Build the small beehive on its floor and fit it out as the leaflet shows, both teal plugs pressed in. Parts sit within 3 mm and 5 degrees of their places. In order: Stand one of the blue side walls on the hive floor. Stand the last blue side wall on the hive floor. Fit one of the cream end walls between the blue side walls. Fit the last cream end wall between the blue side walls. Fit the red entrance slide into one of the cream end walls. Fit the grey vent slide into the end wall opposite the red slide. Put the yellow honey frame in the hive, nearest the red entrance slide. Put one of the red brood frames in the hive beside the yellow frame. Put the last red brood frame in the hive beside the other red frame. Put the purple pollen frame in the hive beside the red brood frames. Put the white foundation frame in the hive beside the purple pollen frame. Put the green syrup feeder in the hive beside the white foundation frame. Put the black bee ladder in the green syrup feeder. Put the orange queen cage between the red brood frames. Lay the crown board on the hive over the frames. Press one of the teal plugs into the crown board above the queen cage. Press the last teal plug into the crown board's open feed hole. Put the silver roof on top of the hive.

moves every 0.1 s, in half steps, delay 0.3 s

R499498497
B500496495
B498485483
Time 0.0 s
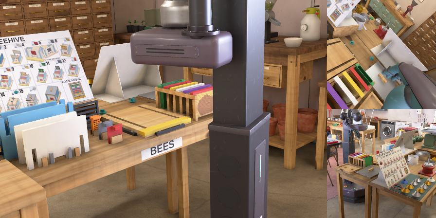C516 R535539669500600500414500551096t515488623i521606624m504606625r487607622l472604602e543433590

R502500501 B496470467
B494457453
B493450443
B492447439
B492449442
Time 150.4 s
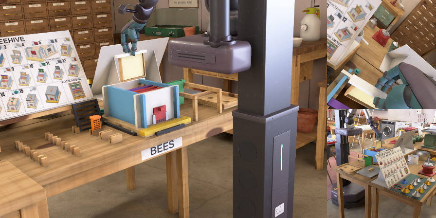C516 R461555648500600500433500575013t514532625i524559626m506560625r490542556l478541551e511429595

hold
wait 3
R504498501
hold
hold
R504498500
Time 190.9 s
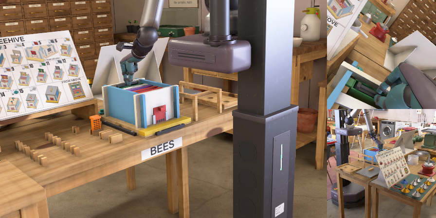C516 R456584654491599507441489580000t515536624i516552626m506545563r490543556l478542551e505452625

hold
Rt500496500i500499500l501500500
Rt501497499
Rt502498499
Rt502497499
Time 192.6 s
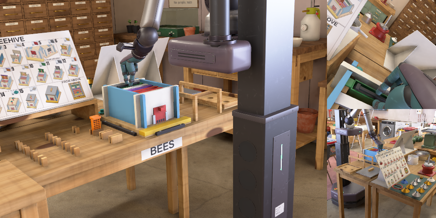C516 R457583654491599507441489580007t514526623i517550625m506545563r490543556l479542551e505451624

hold
Rt499501501
hold
hold
hold
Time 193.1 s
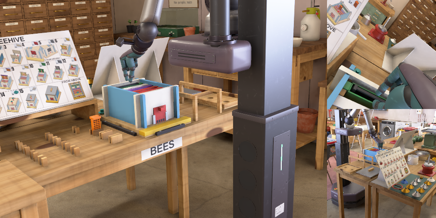C516 R457579654491599507441489580006t514526624i517549625m506545563r490543556l479542551e506448622

R501490498501486498500t502506500i499509501m500499508r500498507l500498506
R501486498499470497500t502494500i498523502
R502488501499454497500t501484500i498531501
R504494501497442497500i499525499m500500505r500500502
R504500501497436497500i500514498r500500502l500500502
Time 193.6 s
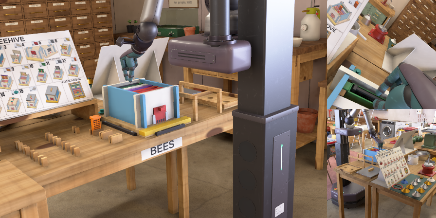C516 R456579654491599507438489578004t514529625i517552626m506544568r490541560l478540554e509447623

R504502501498434495500t500496500i500505499r500500502
R502502501500434496500r500500502
R502502501500434496500l501500501
R501502503500434496500r500499501
R500500504500434496500
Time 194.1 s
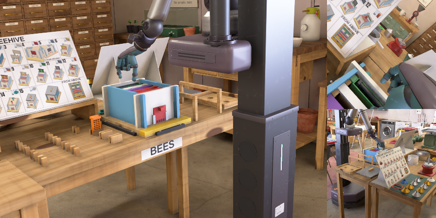C516 R456578654493600502412493546036t515512625i515582625m506543574r490541565l478540558e528452635

R502500505501434496500l500499501
R502500505501434498500
R501500503501434498500
R500500500501436498500
R501500498501442496500
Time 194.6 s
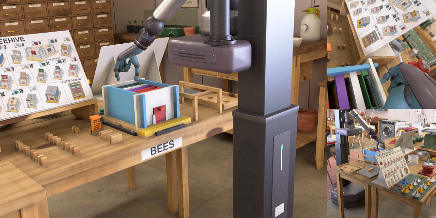C516 R456579654497600499400497500037t515511625i515582625m506543574r490540566l479539559e553473648

R501502498501450498500
R501502498501462498500
R499500497501476498500
R500498496501486498500
hold
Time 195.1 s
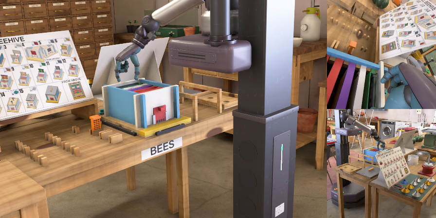C516 R456580654499600500409499460037t515511625i515582625m506543574r490540566l479539560e558490653

R501500498500498500500
hold
hold
hold
hold
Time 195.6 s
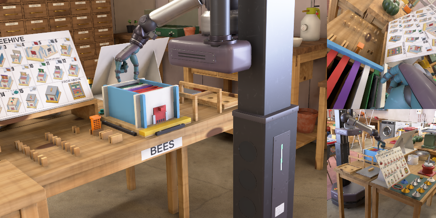C516 R456580654500600500412500452037t515511625i515582625m506543574r490540566l479539560e557491653

hold
R501498496
hold
hold
R501500498
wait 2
R501506498
R501514498
R501518498
R501518498
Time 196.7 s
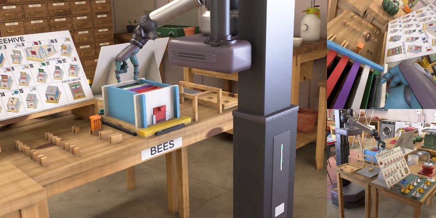C516 R456580654500600500412500452037t515511625i515582625m506543574r490540566l479539560e557491653

R501514496
R501512496
hold
hold
R501500498502498501500
